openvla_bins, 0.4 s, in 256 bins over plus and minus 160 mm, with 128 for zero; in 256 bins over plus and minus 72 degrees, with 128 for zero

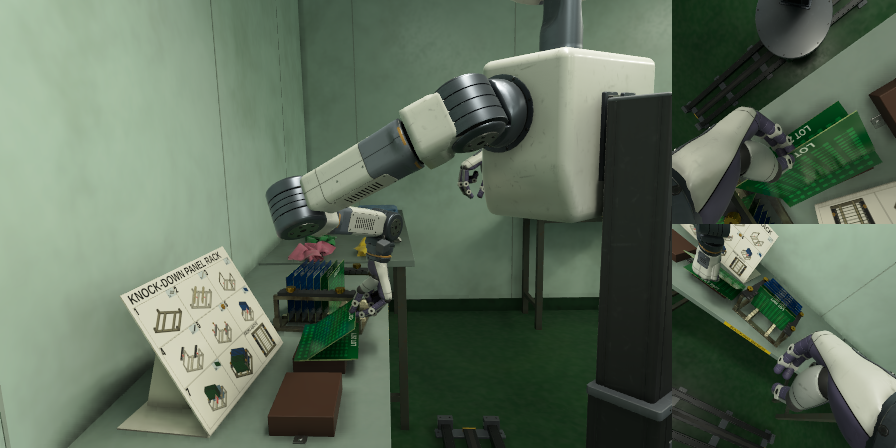R 408 -89 1425, 4 99 16, -100 3 9, 11, tips 15 34 124, 23 60 125, 6 60 125, -10 40 66, -22 39 59. L 48 211 1179, -71 69 15, -70 -71 -8, 0, tips 15 -41 123, 23 -52 125, 7 -52 125, -10 -40 59, -21 -40 54. Base. Camera 1336, -5 -99 -16

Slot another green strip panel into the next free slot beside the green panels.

128 128 128 128 128 128 31 128 128 128 128 128 128 128 128 128 128 128 128 128 128 128 97 88 126 127 129 86 0 128 128 128 128 128 128 128 128 128 128 127 127 127 127 125 128 128 128
